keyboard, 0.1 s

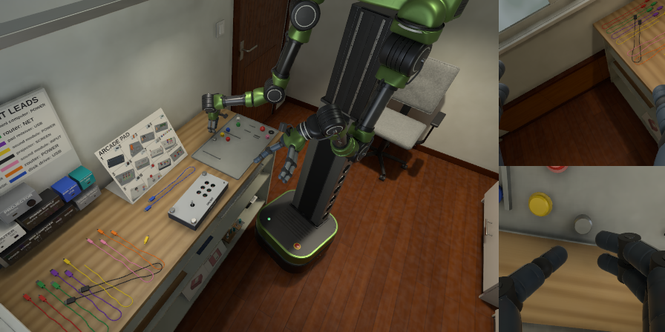R -134 1096 1356, 0 100 -1, -26 -1 -97, 26, tips 0 -22 146, 12 20 146, -12 21 147. L 110 660 637, -61 52 -59, -49 34 80, 126, tips 0 75 145, 12 -75 147, -12 -74 146. Base. Camera 1184, 5 72 70, 100 -7 0

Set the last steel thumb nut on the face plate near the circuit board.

R> a1 s1 L> a1 f1 s2
